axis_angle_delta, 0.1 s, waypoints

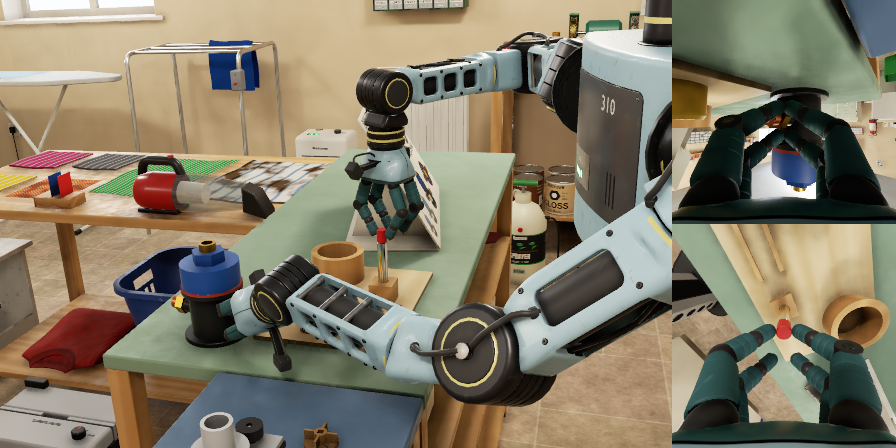R 335 -367 134, 0 1 -100, 75 -66 -1, 16, tips 19 -16 131, 19 16 130, -19 15 130, -19 -15 130. L 558 -219 49, 39 -75 -54, 89 46 0, 0, tips 19 7 130, 19 -7 129, -19 -7 129, -19 8 129. Base. Camera 383 790 548, 3 -94 -33, -100 -1 -5

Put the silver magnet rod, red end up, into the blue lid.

right position: 0.0 0.0 -0.1; rotation: -0.30 -0.95 -0.01 0.2; gripper: 1.0; thumb: 0.0 0.3 0.0; index: 0.0 -0.4 -0.1; middle: 0.0 -0.4 -0.1; ring: 0.0 0.4 -0.1
left position: 0.0 0.0 0.0; rotation: 0.77 0.35 -0.53 0.5; thumb: 0.0 -0.8 -0.3; index: 0.0 1.1 -0.6; middle: 0.0 1.1 -0.6; ring: 0.0 -1.1 -0.5
base: 0.0 0.1 0.0
